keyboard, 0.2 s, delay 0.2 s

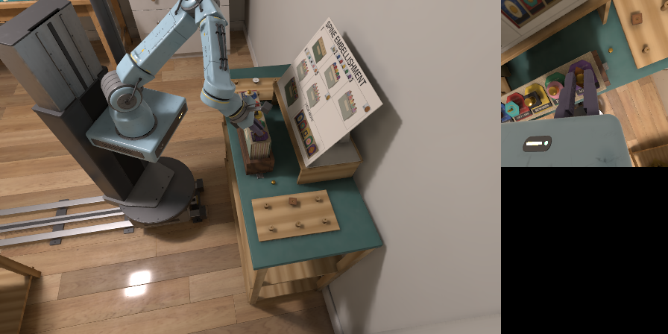R 53 678 590, 64 77 -5, -8 -1 -100, 13. Base. Camera 1670, 3 83 55, 100 -4 0

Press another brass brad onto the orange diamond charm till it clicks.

> z10
